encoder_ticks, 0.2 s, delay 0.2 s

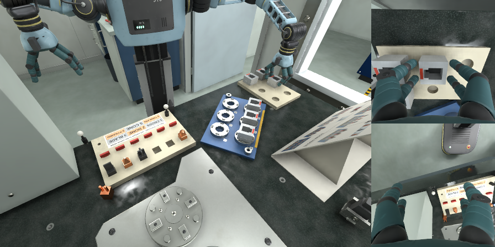R joints 23 109 -8 128 -67 91 124, 333 -350 252, 0 0 -100, 0 100 0, 112, tips 19 -66 131, 19 66 131, -19 66 131, -19 -66 131. L joints 69 100 -89 98 -89 71 14, 340 546 52, 0 0 -100, 96 27 0, 60, tips 19 38 131, 19 -38 131, -19 -38 131, -19 37 131. Torso joints 730. Base. Camera 969 -100 548, -68 19 -71, 29 96 -2
2305,3285,1956,3508,1287,3083,3454,112,19,-66,131,19,66,131,-19,66,131,-19,-66,131,2838,3181,1035,3167,1030,2851,2208,60,19,38,131,19,-38,131,-19,-38,131,-19,37,131,730,0,0,2048

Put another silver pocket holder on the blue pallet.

2305,3285,1956,3508,1287,3083,3454,112,19,-66,131,19,66,131,-19,66,131,-19,-66,131,2838,3181,1035,3167,1030,2849,2209,35,19,25,131,19,-26,131,-19,-26,131,-19,25,132,730,0,0,2048
